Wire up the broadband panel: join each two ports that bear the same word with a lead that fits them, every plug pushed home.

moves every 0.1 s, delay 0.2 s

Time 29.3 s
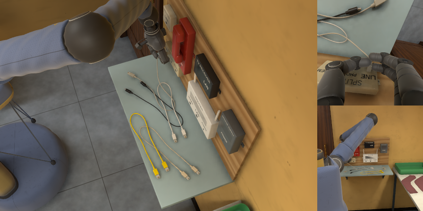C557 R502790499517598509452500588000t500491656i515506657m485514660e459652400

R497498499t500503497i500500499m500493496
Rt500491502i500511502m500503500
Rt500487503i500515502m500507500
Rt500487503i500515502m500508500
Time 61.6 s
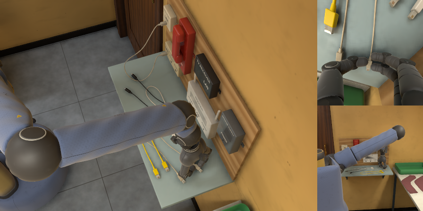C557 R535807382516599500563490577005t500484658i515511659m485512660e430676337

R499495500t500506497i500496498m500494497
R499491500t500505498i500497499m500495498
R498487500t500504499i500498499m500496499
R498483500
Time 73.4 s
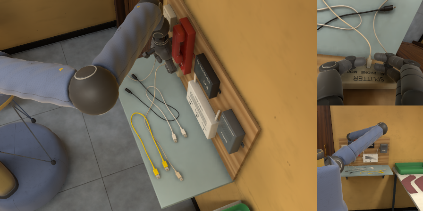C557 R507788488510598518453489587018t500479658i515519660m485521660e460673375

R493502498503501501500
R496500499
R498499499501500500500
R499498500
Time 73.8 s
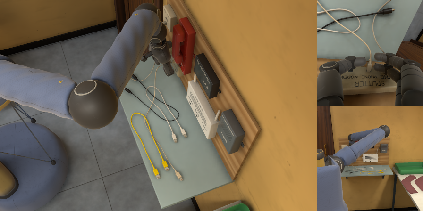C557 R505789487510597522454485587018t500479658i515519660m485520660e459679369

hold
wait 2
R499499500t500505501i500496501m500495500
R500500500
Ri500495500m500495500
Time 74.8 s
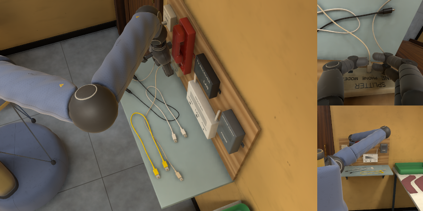C557 R505790487510597523454484587007t500484659i515514660m485515661e459680368

Rt500507496i500495497m500492497
Rt500515491i500490493m500486493
R501498501t500519487i500486491m500482490
R504498502
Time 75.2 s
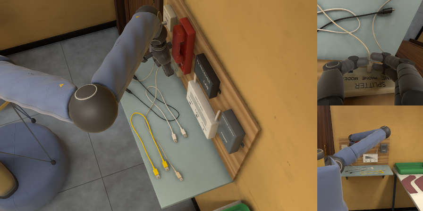C557 R505790487510597523454484587004t500486658i515509659m485515660e459680369

R507498503t500516490i500489494m500482491
R510498504
R511498505
R509498504i500489494
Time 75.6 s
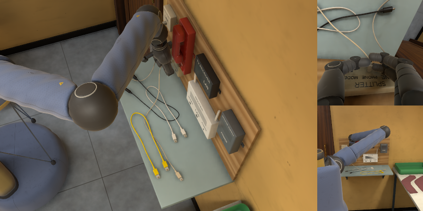C557 R506790488510597523454484587000t500490656i515505657m485515660e460679370

hold
hold
R502498501t500515490i500490494m500480490
R498498499t500511493i500495497m500484493
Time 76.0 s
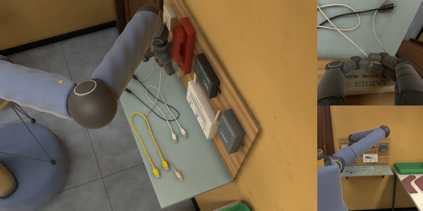C557 R507790488510597523454484587000t500491656i515504657m485515660e460679371

R498498499t500499499i500506501m500495497
Rt500489502i500516503m500504500
Rt500487502i500517503m500506500
Rt500487502i500516503m500506500
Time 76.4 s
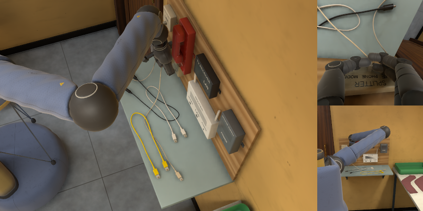C557 R507790488511597523454484587000t500490656i515505657m485515660e460680369

Rt500494501i500507501
Rt500499500i500502500m500501500
Ri500499500
hold
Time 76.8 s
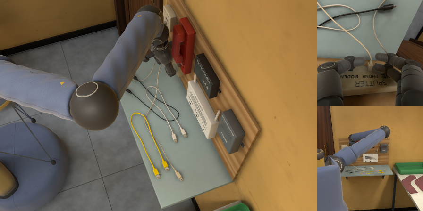C557 R507790488510597523454484587022t500477658i515521660m485521660e460679370

hold
R496495499
R493491498
R487487495
R481485492
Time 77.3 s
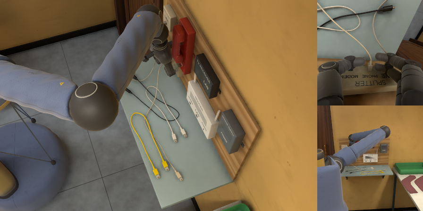C557 R506789488510597523454484587021t500477658i515521660m485521660e459679369

R480486487e495521479
R483489483499501500500e496528477
R485492481e493518480
R488493478499505501500e485494483
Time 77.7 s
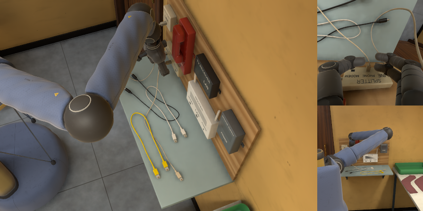C557 R500784484510597523454484587021t500477658i515521660m485521660e457682363

R493493473499511501500e477475484
R497494469499515501500e472464486
R500495466499518501500e473468487
R503495463499522501500e476480485
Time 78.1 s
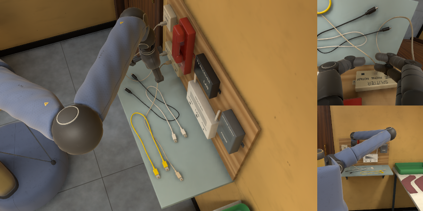C557 R496782474512597521464484592021t500477658i515521660m485521660e451682355

R506496462499526501500e480490484
R507497463499527501500e484493488
R508498466499527501500e487493491
R508498468499527501500e489494493
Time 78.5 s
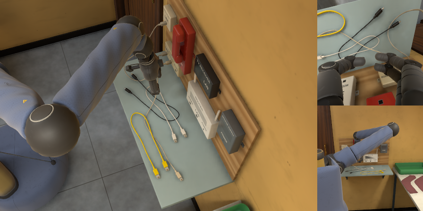C557 R498780458517597516496485599021t500477658i515521660m485521660e440672349

R508498469500527501500e490495494
R509499469500528501500
R510500468500528501500
R510501468500527501500
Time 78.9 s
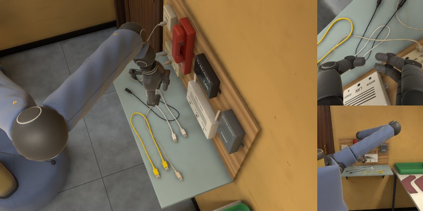C557 R502781444520598509535485592021t500477658i515521660m485521660e434669345

R511502467500527501500
R511504466500527501500
R512507465500527501500
R513510463500526501500
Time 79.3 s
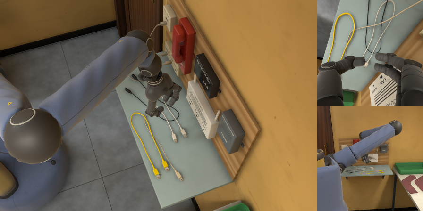C557 R507782430520598501569486571021t500477658i515521660m485521660e431667343

R512514467500522501500
R508516477500516500500
R503514488499510500500
R500508496
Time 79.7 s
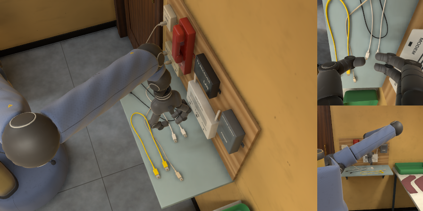C557 R513787416517598495589487543021t500477658i515521660m485521660e430669342

R499503500500502499500
R498500500500501499500
hold
hold
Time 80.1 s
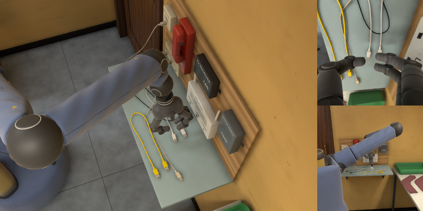C557 R514791414517598494592487537021t500477658i515521660m485521660e432671342

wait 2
R500506500500497500500
R501514500500495500500
R501521500500495499500
R500524500500496499500
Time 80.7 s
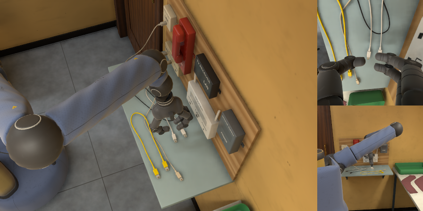C557 R514792414517598494591487538021t500477658i515521660m485521660e432671341

R499521501
R499516500
R499510500
R496506499
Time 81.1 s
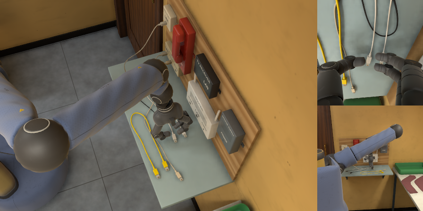C557 R514802414518598495589486543021t500477658i515521660m485521660e434675341

R491502498
R488500497
hold
R500499500
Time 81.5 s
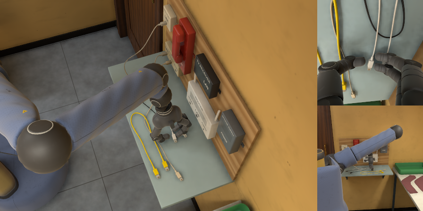C557 R513806414518598495589486543021t500477658i515521660m485521660e435676341

R504500501
R504500501
R501500501t500500501
R500501500
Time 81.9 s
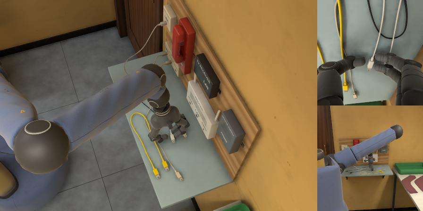C557 R512806413518598495589486543021t500477658i515521660m485521660e434676341

R499501500
Rt500499502
hold
Rt500498502
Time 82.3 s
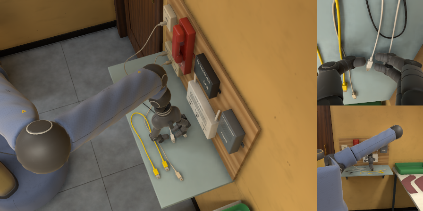C557 R513806413518598495589486543021t500478658i515521660m485521660e435676341

Rt500502502i500496500m500496500
Rt500504501i500495500m500495500
R500500501i500495500m500495500
Rt500503501i500495500m500495500
Rt500502501i500495500m500495500
Rt500502501
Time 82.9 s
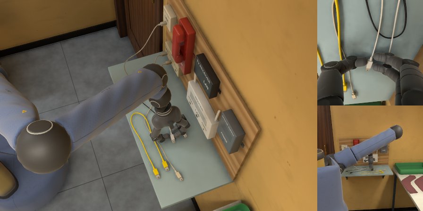C557 R513806414518598495589486543012t500482658i515517660m485516660e435677341

Rt500498501i500499500m500499500
Rt500505497i500494497m500494497
Rt500511494i500489494m500489494
R499497500t500514492i500488493m500488493
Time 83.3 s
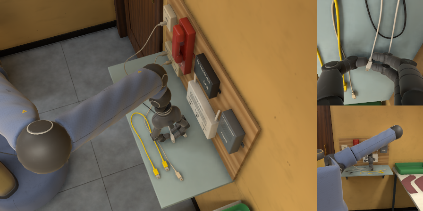C557 R513806414518598495589486543008t500483658i515513661m485514660e435677341

R499494500t500512494i500490495m500490495
R499490500t500511495i500493497m500491496
R499487500t500507497i500496499m500493498
R499484500t500506497m500494498
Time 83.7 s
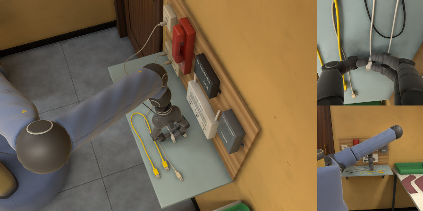C557 R513806414518598495589486543004t500484658i515510659m485512659e435676341

R498483500t500505498i500497498
R498485500t500504498i500497498m500495498
R499490500i500498499m500496499
R499494500t500503499
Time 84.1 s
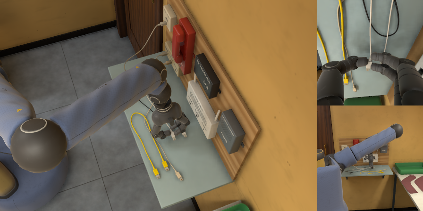C557 R513800414518598495589486543005t500484658i515510660m485512660e433674341

hold
Ri500498499m500497499
Rt500503499
hold
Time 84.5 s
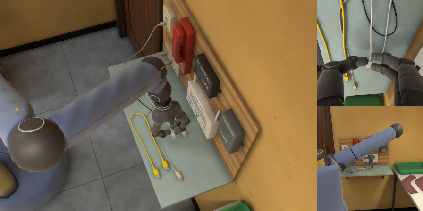C557 R513798414518598495589486543005t500483659i515511660m485512661e432673341

hold
R496489506500495500500e500495503
R494481514499489500500t500502499
R490478525497482499500i500499499
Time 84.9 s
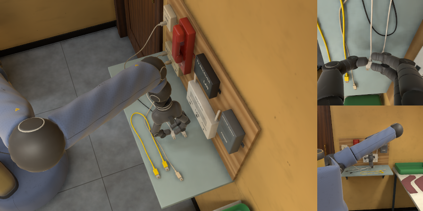C557 R513798414518598495589486544005t500483659i515511660m485512661e432673341

R486483534497476499500
R486488537497473498500
R487491535497473498500
R488493532497472498500i500498499
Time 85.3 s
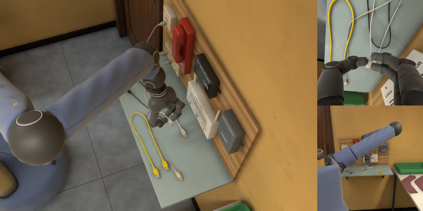C557 R509790425520598497573487568006t500483659i515511660m485512661e433669343

R488494532497472498500
R488495531498472497500
R489496531498472497500
R490496531499472497500t500503499
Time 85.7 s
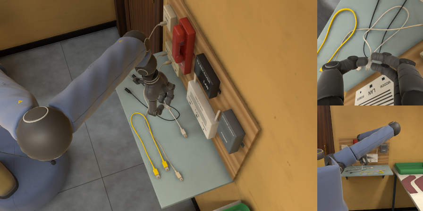C557 R505788439524597501539489591006t500483659i515511660m485512661e436670346

R491497532499472497500
R492497533499473496500
R492498534500473496500
R494499537500473496500
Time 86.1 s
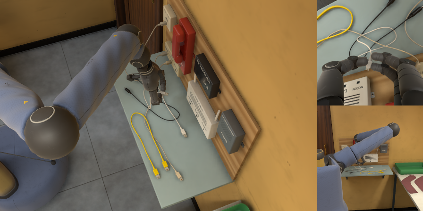C557 R501787452526596509499491600006t500483659i515511660m485513661e439672348

R498499538500474496500e515515507
R503501532501479497500
R506501524501485498500
R507500516501491499500t500502499
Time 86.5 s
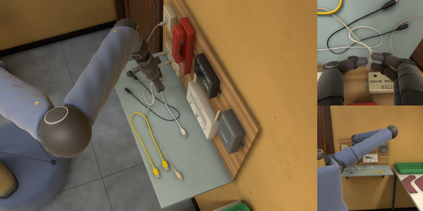C557 R500787468526595518462493592006t500483659i515511660m485513661e446677351

R507500509501495499500
R505499505501497499500
R502499502
R501498501500499500500
